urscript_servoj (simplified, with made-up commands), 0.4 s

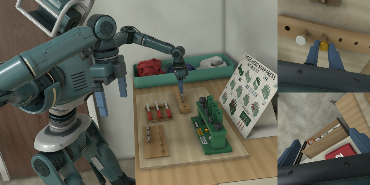R joints 129 57 -100 108 -62 105 -127, 384 -260 410, 0 0 -100, 0 100 0, 110. L joints 59 92 -79 95 89 -70 27, 340 544 105, 0 0 -100, -41 91 0, 21. Torso joints 423. Base. Camera 763 -889 735, -40 83 -39, 92 38 -12
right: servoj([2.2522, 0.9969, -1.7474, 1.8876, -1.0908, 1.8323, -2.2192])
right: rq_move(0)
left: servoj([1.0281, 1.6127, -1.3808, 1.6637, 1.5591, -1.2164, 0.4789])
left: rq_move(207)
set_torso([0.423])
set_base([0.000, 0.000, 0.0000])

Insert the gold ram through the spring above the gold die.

left: servoj([1.1049, 1.6550, -1.2535, 1.7211, 1.5861, -1.4191, 0.4951])
left: rq_move(255)
set_base([0.000, 0.000, 0.0001])
